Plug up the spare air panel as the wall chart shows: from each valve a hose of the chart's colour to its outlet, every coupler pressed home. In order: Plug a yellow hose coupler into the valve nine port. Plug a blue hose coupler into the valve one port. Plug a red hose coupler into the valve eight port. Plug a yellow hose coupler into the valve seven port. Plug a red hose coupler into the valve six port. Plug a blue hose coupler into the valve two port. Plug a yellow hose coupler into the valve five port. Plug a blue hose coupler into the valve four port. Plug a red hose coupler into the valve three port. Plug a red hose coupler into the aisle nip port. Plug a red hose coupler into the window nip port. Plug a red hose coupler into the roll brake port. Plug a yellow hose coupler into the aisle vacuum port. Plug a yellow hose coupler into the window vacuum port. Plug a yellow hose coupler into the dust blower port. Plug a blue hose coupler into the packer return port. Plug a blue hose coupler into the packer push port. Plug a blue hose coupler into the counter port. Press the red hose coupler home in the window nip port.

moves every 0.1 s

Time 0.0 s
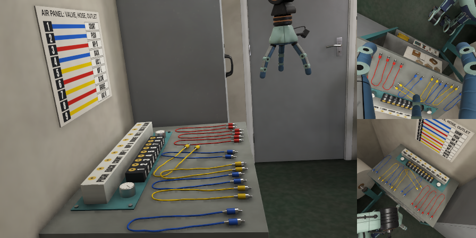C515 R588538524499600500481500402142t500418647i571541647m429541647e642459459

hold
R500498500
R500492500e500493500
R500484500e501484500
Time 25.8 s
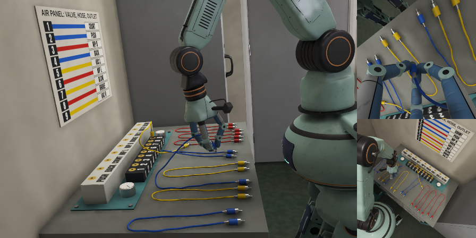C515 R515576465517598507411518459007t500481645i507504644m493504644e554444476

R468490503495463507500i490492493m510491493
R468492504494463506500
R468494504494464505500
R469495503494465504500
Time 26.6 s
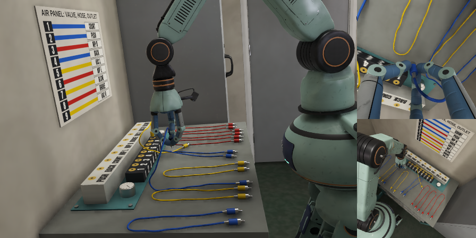C515 R488571469501600494493494400007t500481645i507504644m493504644e548448482

R468500504493466499500
R464503504493465499500
R458506504493465498500
R457512505495474498500
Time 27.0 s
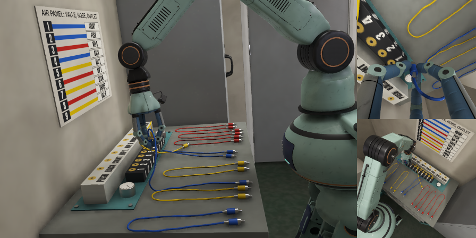C515 R472572471509599486544483412007t500481645i507504644m493504644e536459485

R460518504497487499500
R469521503499495500500
R480522502m508491494
R491515501
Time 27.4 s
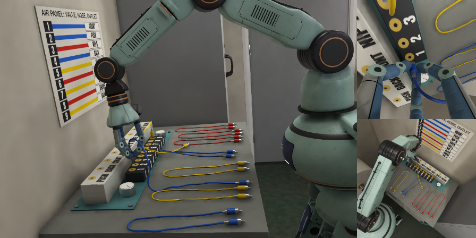C515 R458580473512598485554481418007t500481645i507504644m493504644e525474486

R497506500
hold
hold
hold
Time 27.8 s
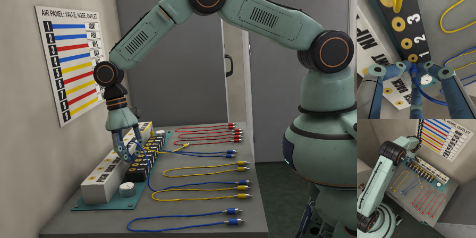C515 R457582473512598485554481418007t500481645i507503644m492504644e524475486

Rt500514492i492492494
R501502500
R503505499
R504507498
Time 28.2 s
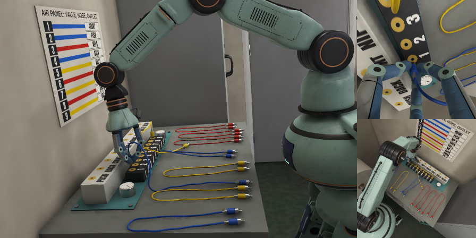C515 R458583473512598485554481418007t500481645i507503644m492504644e524475485

R502506499501500499500
R501505500
R500505500500500500500
R500503500
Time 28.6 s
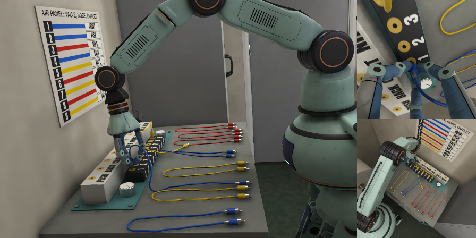C515 R458585472512598486554481418007t500481645i507503644m492504644e523477485

Ri493492495m507490495
R500501500
hold
hold
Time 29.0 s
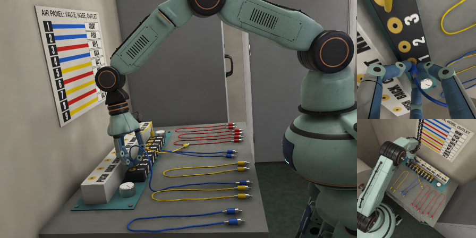C515 R458585472512598485554481418008t500481645i507503645m492504645e523477485

hold
hold
R501505500
R501510499t500521488i485487488m515486487
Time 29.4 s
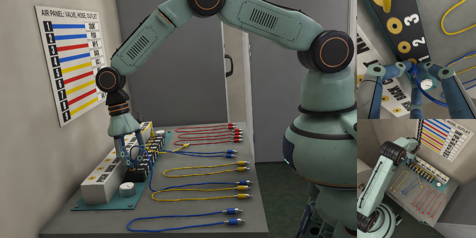C515 R458586472512598486554481418007t500481644i507504645m492504645e523477485

R501513499t500525485i479484483m521483482
R501514499t500525485i479484482m521483481
R501512499t500524486
Rt500521489i475485478m526485478
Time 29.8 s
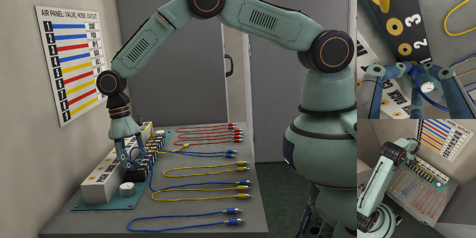C515 R458588472511598486554482418005t500482644i506504644m493504644e522478485

hold
hold
R501505499t500511496i487491491m513491491
R501501499t500499500i500499500m499499500
R501501499t500498500i501500500m498500500
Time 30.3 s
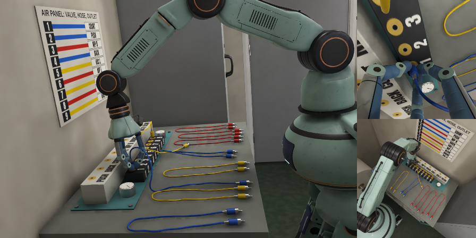C515 R458588472512598486554482418007t500481644i506504644m494506644e523478485

R500500499
R500495500
R499490501
R499492501
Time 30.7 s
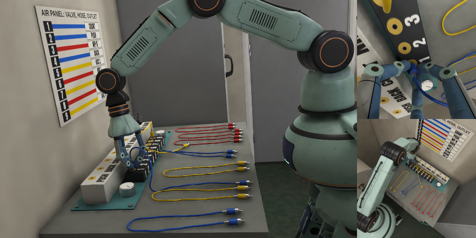C515 R458586472512598486554481418011t500479644i507505644m492506644e523477485

R499497501
Rt500502499m501498499
Rt500501500
hold
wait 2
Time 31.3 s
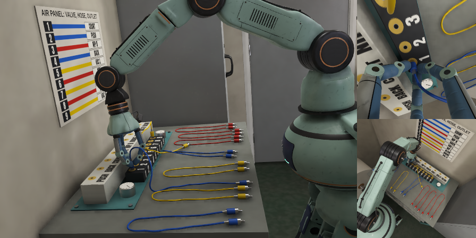C515 R458585473512598485554481418010t500480644i507506644m492506644e523477485

R498488502i498498499m502497499
R496474504
R495462506t500501500i501500500m499500500
R497456509t500501501i507504501m493504501
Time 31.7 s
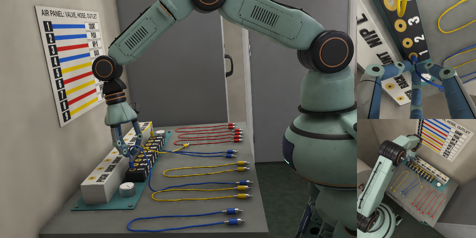C515 R457575474512598485554481418010t500481644i508505645m491504645e526473486

R509464524501504500500t500501502i509505501m491506501
R523479539501509500500t500500502m492505502
R532491547503517501500t500499501
R536498549505524502500t500499501i502501501
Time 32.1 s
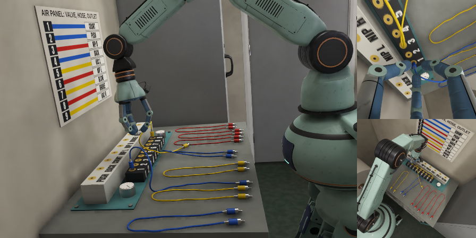C515 R465564489508599486542484410022t500481646i516510646m483510646e535460493

R537502549506531502500i501500501
R537503549507535501500i501500501
R537504549508537500500
R536504548508537499500
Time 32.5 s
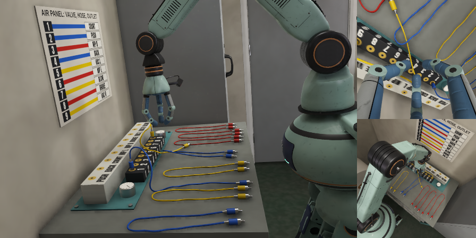C515 R482566511501600493492494401024t500480647i517510647m482510646e547449500

R535505548508537498500
R536506548508538497500
R536507548508537496500
R534507548507537495500
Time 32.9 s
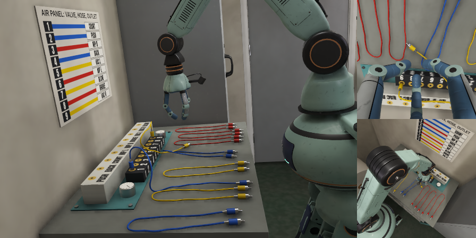C515 R499568532504600503439505421024t500480647i518510647m482510646e554446507

R534509549506537494500
R534511549506537493500
R534513549505537492500
R535514549504537492500
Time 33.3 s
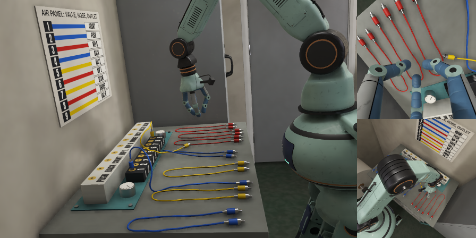C515 R516573553516599504407517468024t500480647i518510647m482510646e555448517

R533516548503534493500
R533519548502531493500
R530521542501522495500
R526521535501514497500
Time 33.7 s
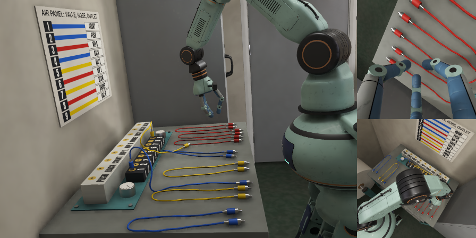C515 R531581572526597496404526511024t500480647i518510647m482510646e555456533

R520518526501507498500
R513514518500502499500
R506507509
R502502503501500500500
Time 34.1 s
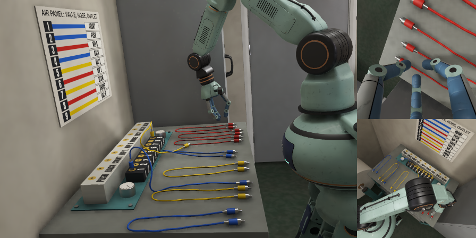C515 R537587581527596494406528517024t500480647i518510647m482510646e556461540

hold
hold
hold
hold
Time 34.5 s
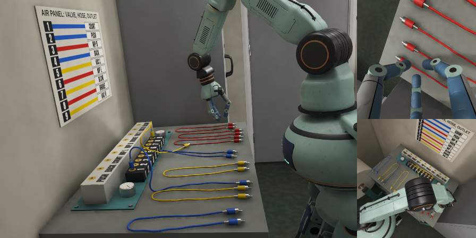C515 R537587581527596495406528518024t500480647i518510647m482510646e556461540

R510510492500498500500
R520519486500496500500
R518519488
R510514493
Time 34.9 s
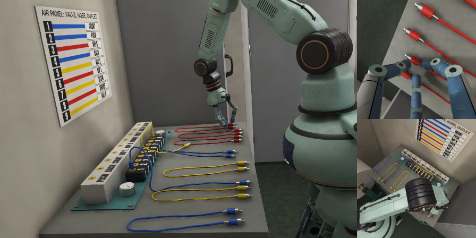C515 R544594576527596496405528514024t500480647i518510647m482510646e556461540

R504510497
R502507499
R503504499
R505503499t500499500
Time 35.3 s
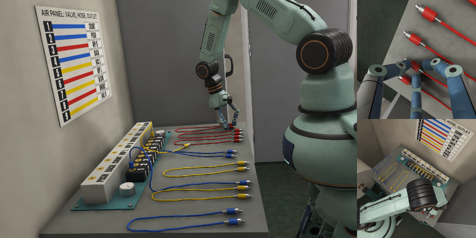C515 R545596575528596496405528514024t500480646i518510647m482510646e556463541

R505505500
R504505500
hold
Rt500499501
